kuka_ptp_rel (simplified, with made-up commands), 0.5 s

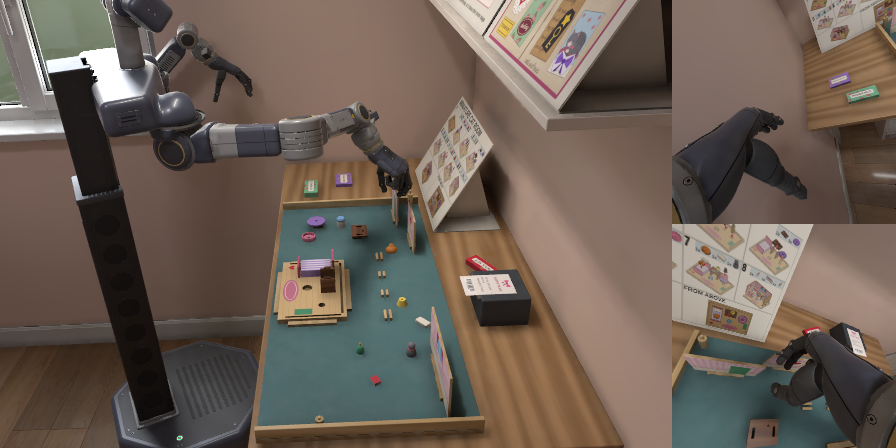R joints 38 96 -102 77 66 -72 92, 621 -253 946, 1 14 -99, 72 -69 -9, 29, tips 15 25 125, 24 68 126, 6 68 125, -10 40 66, -21 39 60. L joints 91 76 -48 119 83 -99 19, 367 368 1091, 0 0 -100, -100 0 0, 96, tips 15 12 123, 21 -106 124, 4 -106 125, -13 -107 122, -28 -104 102. Torso joints 560. Base. Camera -133 -1566 1697, 35 80 -49, 90 -42 -4

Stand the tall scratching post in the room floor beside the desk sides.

R: PTP_REL {A1 -10.18, A2 -3.92, A3 3.45, A4 -18.46, A5 4.12, A6 12.81, A7 -24.95}
R: GRIP(28.6)
L: PTP_REL {A1 0.01, A2 0.06, A3 0.08, A4 -0.03, A5 0.09, A6 -0.04, A7 0.00}
